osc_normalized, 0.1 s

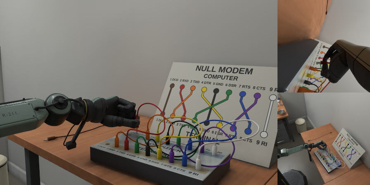R 346 -544 91, -23 -94 -27, 96 -26 10, 0, tips 17 45 127, 25 67 131, 8 54 75, -13 52 67. Base. Camera -465 -399 326, 97 -17 -17, -17 -99 0

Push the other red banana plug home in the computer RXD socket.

[-0.001, -0.006, -0.006, -0.009, -0.055, -0.014, 1.00, 0.000, 0.000, 0.000, 0.000, 0.000, 0.000, 0.000, 0.000, 0.000, 0.000, 0.000, 0.000, 0.000, 0.000, 0.000]
